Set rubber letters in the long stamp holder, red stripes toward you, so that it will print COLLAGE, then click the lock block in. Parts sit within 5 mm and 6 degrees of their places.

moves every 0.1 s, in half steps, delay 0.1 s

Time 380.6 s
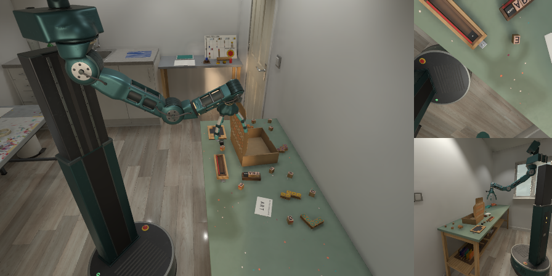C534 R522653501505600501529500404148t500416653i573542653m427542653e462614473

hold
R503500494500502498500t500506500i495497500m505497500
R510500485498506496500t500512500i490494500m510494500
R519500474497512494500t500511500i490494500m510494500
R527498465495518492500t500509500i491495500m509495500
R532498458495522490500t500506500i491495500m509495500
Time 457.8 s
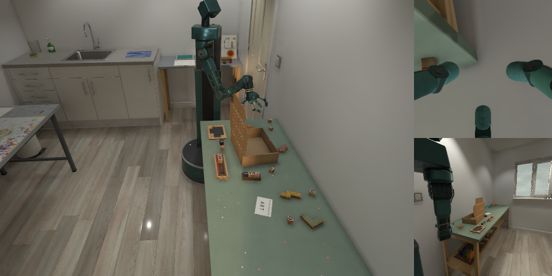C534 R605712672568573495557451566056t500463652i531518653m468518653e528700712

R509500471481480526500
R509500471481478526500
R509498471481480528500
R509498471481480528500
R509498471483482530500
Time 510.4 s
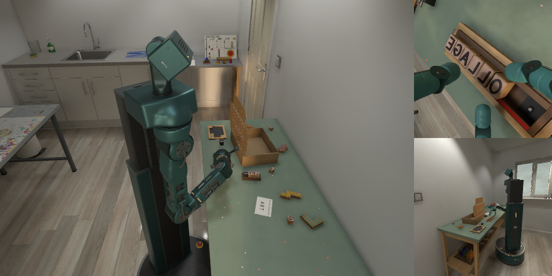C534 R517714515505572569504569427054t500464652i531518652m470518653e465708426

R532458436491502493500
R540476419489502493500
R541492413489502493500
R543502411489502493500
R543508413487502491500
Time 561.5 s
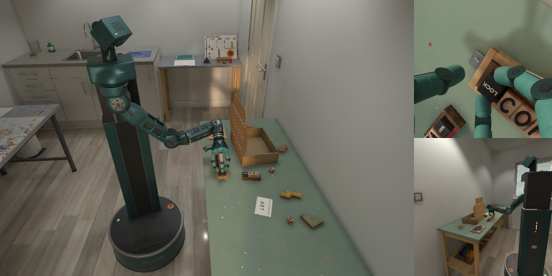C534 R517719504507587451498549587033t500470652i519511656m481511656e449686532

hold
R500502500
R500502500
hold
hold
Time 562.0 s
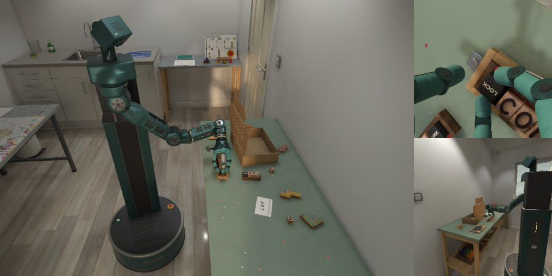C534 R517720504501587451495549587033t500470652i519511656m481511656e452683533

Ri505503500m495503500
Ri506503500m494503500
hold
Ri504502500m495503500
hold
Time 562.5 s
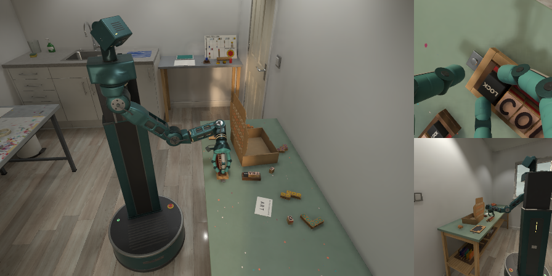C534 R517720504501587451495549587039t500470652i523514655m477513655e452683533

Ri501500500
Ri499499500
Ri499499499m500500499
R500500500i500500498m501499498
Ri501501498m501500498
Ri501500498
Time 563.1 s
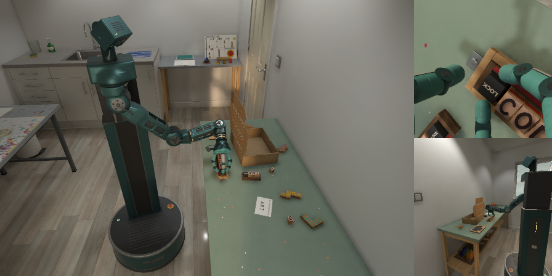C534 R517720504501587451495549587042t500470652i524514654m475514654e452683533

Rm500500499
hold
R500492500
R500484502
R500478502
R498478500
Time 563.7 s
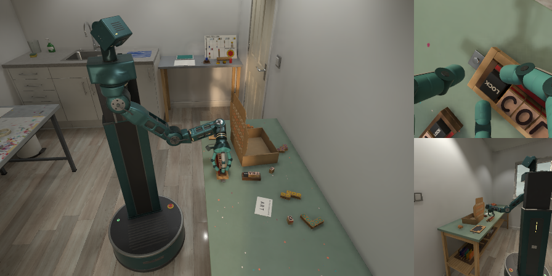C534 R518718504501587451495549587042t500470652i525514653m475514653e452683533

hold
R500496500
R500500500
hold
Rt500503500i497498500m503498500
R500500500504500500500t500505500i495497500m505497500
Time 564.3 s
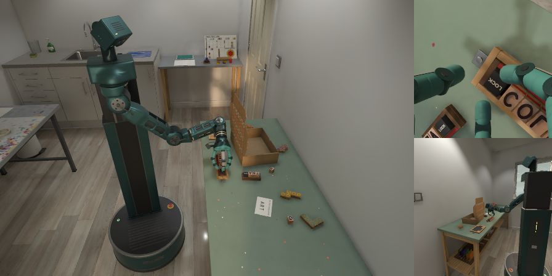C534 R517716504501587451495549587042t500470652i525514653m475514653e452683533

R500502498506500499500t500505500
R500502498508500499500t500505500i495497500m505497500
R498502498508500499500t500505500i495497500m505497500
R498500500508500499500t500505500i495497500m505497500
R498500500506500499500t500505500i495497500m505497500
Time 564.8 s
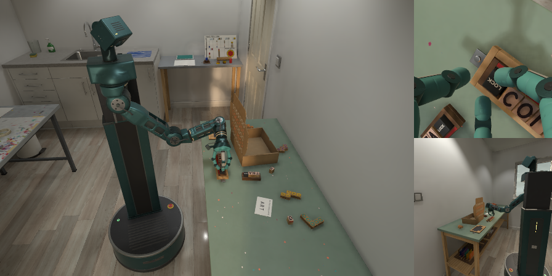C534 R517716504502590455495545589028t500477652i519511653m481511653e452683532

R500502500506500499500t500505500i495497500m505497500
R500502498508502501500t500505500i495497500m505497500
R500502498508502501500t500505500i495497499m505497499
R500502498506500499500t500505500i495497499m505497499
R500504500504500500500t500505500i495497500m505497500
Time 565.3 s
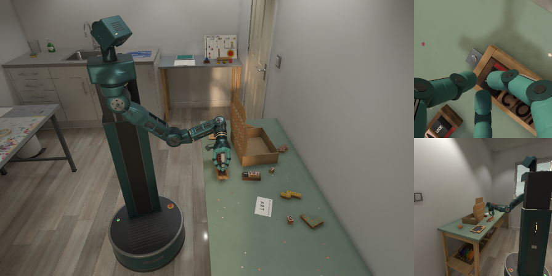C534 R517716504501592461496539592011t500484652i512507653m489507653e452683530

R500504500t500505500
R500506500t500505500i496498500m504498500
R500508500t500505500i496498500m504498500
R500510500t500505500i496498499
R498510500t500504498i493496496m507496496
